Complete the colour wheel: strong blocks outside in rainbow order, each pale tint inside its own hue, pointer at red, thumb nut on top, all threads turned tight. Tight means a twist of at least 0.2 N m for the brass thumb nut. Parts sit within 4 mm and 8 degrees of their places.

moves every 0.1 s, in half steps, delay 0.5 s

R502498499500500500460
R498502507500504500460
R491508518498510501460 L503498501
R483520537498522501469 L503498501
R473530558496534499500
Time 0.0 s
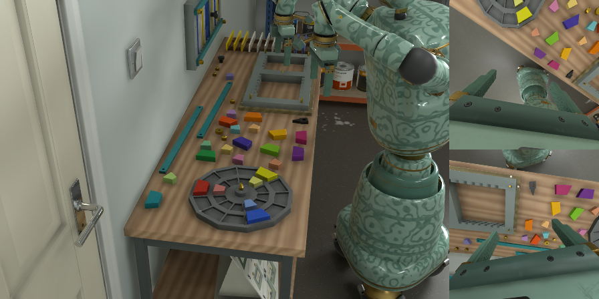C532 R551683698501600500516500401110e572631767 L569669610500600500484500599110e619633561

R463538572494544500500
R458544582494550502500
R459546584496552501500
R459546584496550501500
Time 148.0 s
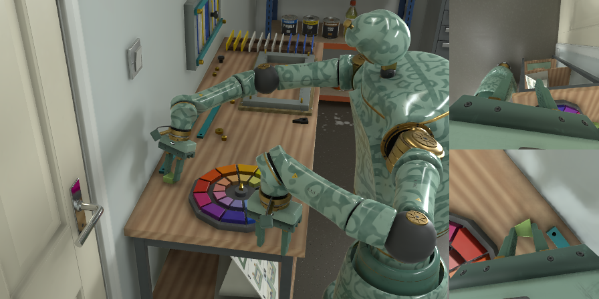C532 R458735595480595476422499563030e532676643 L526708480500600500413500550048e581660434

R574490481500568500500
R578496480497570499500
R578500480499572498500
R580500479499572498500
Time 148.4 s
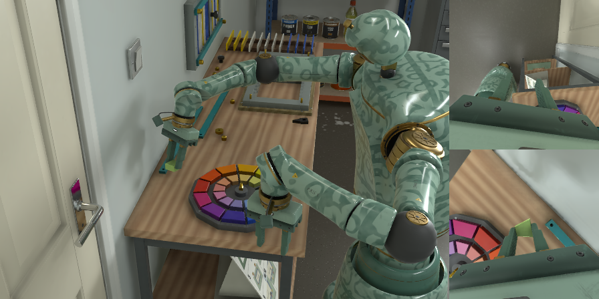C532 R463723593476595480435500576030e533669651 L526708480500600500413500550048e581660434

R582498479499572498500
R582498479499572498500
R582500479501572497500
R582500481501572497500e490482457
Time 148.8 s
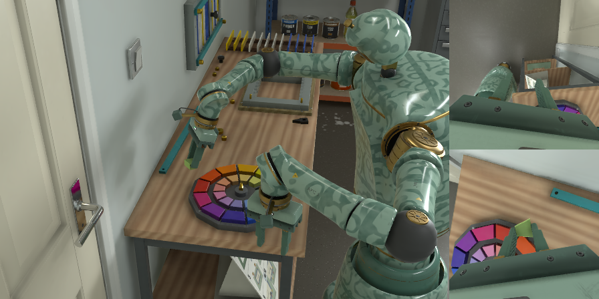C532 R479722590469595493480500598030e534669654 L526708480500600500413500550048e581660434

R584500480499572498500e490482453
R586500479499572498500e491488454
R583502478501570497500e493494454
R576508481501562497500e494508458
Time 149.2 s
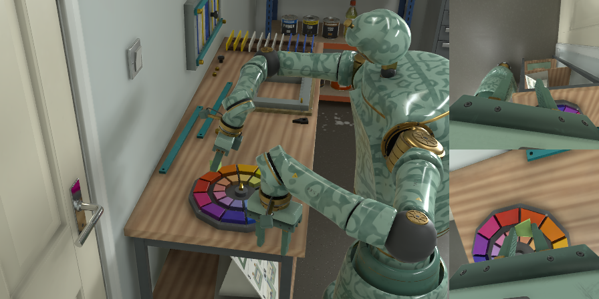C532 R497722585470595510533501594030e533667648 L526708480500600500413500550048e581660434

R564516483499552498500e497516467
R542526488499536498500e499514477
R523528494499518498500
R510518499499506498500
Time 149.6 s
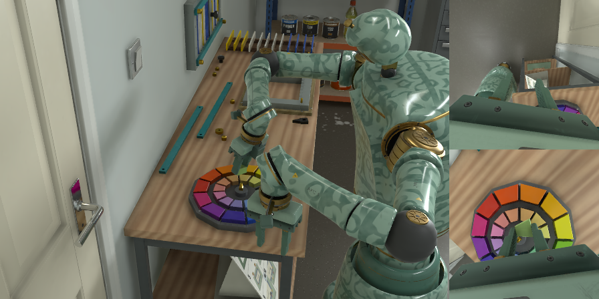C532 R514722581479595524577501564030e531664639 L526708480500600500413500550048e581660434

R502506499500502500500
hold
hold
hold
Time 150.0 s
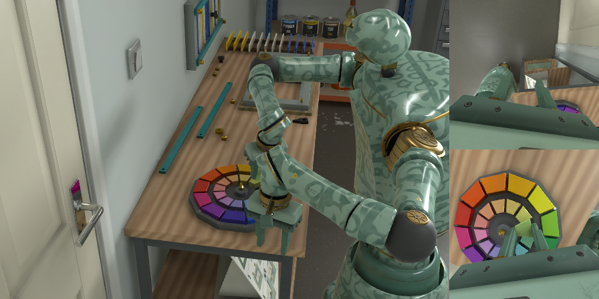C532 R526726578489595530594500535030e530668634 L526708480500600500413500550048e581660434

R502510499
R502522499
R502528499
R502530499
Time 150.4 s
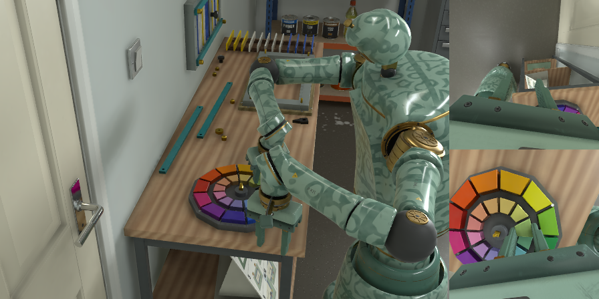C532 R526728578489595530594500533030e530668633 L526708480500600500413500550048e581660434

R502526499500500500500
R500518500500500500511
R500510500
hold
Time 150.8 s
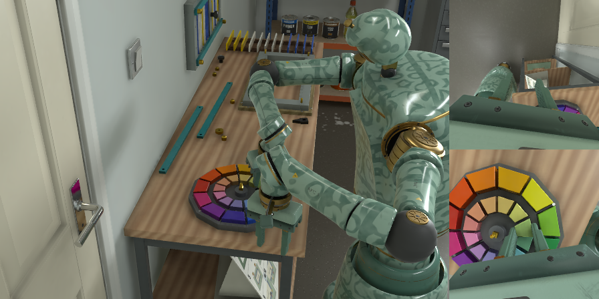C532 R526732578489595530594500533030e531671633 L526708480500600500413500550048e581660434

hold
R501490502
R500474506500498500500
R495462523497490499497
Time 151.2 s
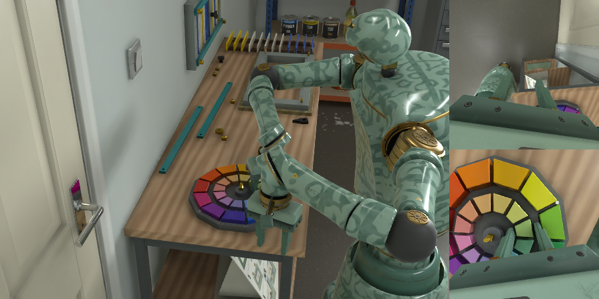C532 R526736578490595530594500533041e531673633 L526708480500600500413500550048e581660434

R492462545496482499500
R489476573495478497500
R489492592495474497500
R492498600495472497500
R497498602495474497500
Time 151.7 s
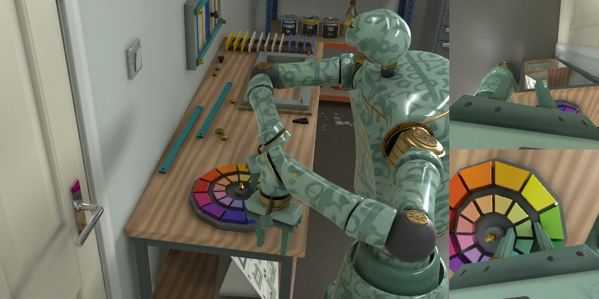C532 R526732579490595530594499535040e531670635 L526708480500600500413500550048e581660434

R502500601495474497500
R508500599496474495500
R512498597496474495500
R517498595497474497500
